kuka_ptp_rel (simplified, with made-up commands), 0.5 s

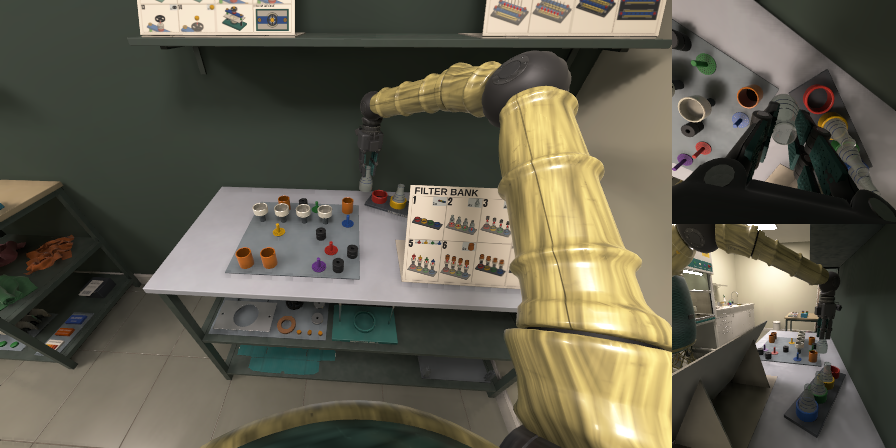R joints 120 24 32 61 -42 -71 13, 958 -333 186, 0 1 -100, 0 -100 -1, 23. Torso joints 637. Base. Head -13 40. Camera 133 -20 645, 75 -17 -64, -22 -98 0

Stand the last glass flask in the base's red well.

PTP_REL {A1 -4.74, A2 1.19, A3 -0.80, A4 -9.11, A5 1.18, A6 -1.78, A7 -7.49}
GRIP(17.6)
